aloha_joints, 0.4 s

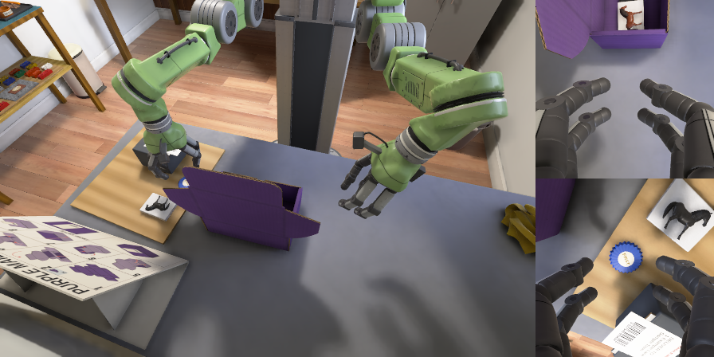R joints 3 -5 93 11 43 -123 97, 544 -221 90, 0 0 -100, 54 -84 0, 65, tips 18 -40 147, 18 40 147, -18 40 147, -18 -40 147. L joints 15 -1 86 27 79 -138 47, 567 219 169, 15 -40 -91, -99 -4 -14, 30, tips 18 23 146, 18 -23 146, -18 -23 146, -18 23 146. Torso joints 658. Base. Camera 896 163 645, -55 -21 -81, -30 95 -4
[0.265, -0.015, 1.500, 0.468, 1.371, -2.401, 0.817, 0.24, 0.018, 0.023, 0.146, 0.018, -0.023, 0.146, -0.018, -0.023, 0.146, -0.018, 0.023, 0.146, 0.055, -0.084, 1.624, 0.195, 0.753, -2.153, 1.699, 0.51, 0.018, -0.040, 0.147, 0.018, 0.040, 0.147, -0.018, 0.040, 0.147, -0.018, -0.040, 0.147, 0.658, 0.000, 0.000, 0.000]

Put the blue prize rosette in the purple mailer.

[0.265, -0.015, 1.501, 0.468, 1.371, -2.402, 0.817, 0.24, 0.018, 0.023, 0.147, 0.018, -0.023, 0.147, -0.018, -0.023, 0.146, -0.018, 0.024, 0.146, 0.057, -0.100, 1.483, 0.246, 0.663, -1.992, 1.604, 0.51, 0.018, -0.040, 0.147, 0.018, 0.040, 0.147, -0.018, 0.040, 0.146, -0.018, -0.040, 0.147, 0.658, 0.000, 0.000, 0.000]
